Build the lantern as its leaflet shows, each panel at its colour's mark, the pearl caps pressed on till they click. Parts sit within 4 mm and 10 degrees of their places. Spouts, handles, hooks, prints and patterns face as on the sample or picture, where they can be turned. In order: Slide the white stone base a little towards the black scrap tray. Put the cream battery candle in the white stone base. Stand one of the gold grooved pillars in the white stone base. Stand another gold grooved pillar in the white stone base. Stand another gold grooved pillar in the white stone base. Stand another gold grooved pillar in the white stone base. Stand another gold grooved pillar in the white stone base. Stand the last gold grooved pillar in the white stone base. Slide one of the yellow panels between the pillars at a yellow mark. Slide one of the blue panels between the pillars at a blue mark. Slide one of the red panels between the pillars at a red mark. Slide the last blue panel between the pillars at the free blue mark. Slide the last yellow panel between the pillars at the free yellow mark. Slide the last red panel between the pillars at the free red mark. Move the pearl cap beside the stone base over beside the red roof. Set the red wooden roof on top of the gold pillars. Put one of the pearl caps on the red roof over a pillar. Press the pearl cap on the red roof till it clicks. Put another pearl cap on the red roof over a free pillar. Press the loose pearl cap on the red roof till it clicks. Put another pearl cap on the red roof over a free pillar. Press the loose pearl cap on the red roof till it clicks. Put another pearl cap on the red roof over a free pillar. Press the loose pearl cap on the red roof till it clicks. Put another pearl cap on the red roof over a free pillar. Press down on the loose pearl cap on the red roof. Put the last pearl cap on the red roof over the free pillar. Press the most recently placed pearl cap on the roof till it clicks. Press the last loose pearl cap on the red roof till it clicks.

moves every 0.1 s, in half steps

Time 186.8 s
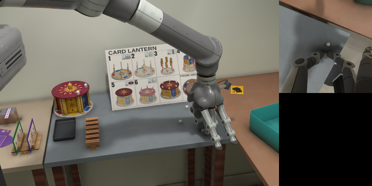C527 R544666500499600502543502410008t500483676i530622660m500514678r470624657e465543477

Rt500502499m500497499
Rt500505497i500499500m500491496r500495505
Rt500509495i500495504m500486493r500493506
Rt500509496i500493506r500493506
R500500497t500509497i500494505m500488495r500492506
R498486499t500505499i500497502m500494498r500492506
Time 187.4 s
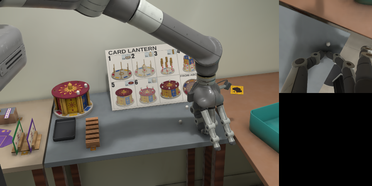C527 R544666500499600502543502410005t500484675i530613666m500512677r470617664e465543477

R493470502500498500500t500504499i500499500m500495499r500493505
R475464507i500502498r500494504
R451468513500498500500i500504497
R421466524498494499500r500496502
R400462529498494499500i500505497m500493497r500496502
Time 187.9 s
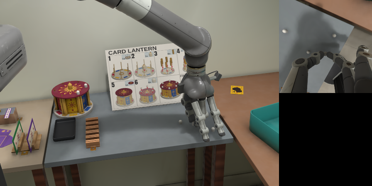C527 R534658503500600502546502411006t500484676i530608670m500513678r470608670e455532486

R386462533499494502500r500496502e398444546
R382462532499492502500i500503498r500496502
R380464533497492500500r500498501
R380466533497494500500i500502499r500501500
R379468535499494502500i500502498r500503498
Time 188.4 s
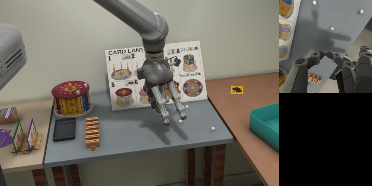C527 R502648512500600502551501414006t500484676i530613667m500513678r470604672e427516496

R379470535499492502500i500503498r500504498e398458507
R380472533499492502500r500504497e398468501
R379474535499494502500i500505496
R379476535499494502500r500502498
R379480535499492502500
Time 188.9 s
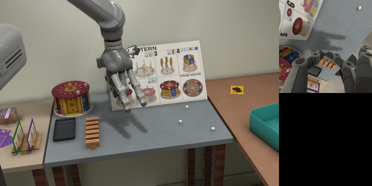C527 R468640522500600501557501418006t500484676i530613667m500513678r470609669e399505495

R379482535499492502500
R378484536499494502500i500502498m500495498r500498502e412488476
R379490535497494500500i500501499m500494497r500496503e410498472
R379494538497492500500r500495503e420496470
R386496536500492500500e430500471
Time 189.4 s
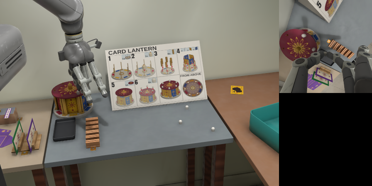C527 R435636531500600500562500422006t500484676i530609670m500513677r470606670e374502488

R400500532502492501500m500495498r500498501e445504475
R425508525r500499501e462510483
R453512514499498502500i500504497r500499501
R478508507
hold
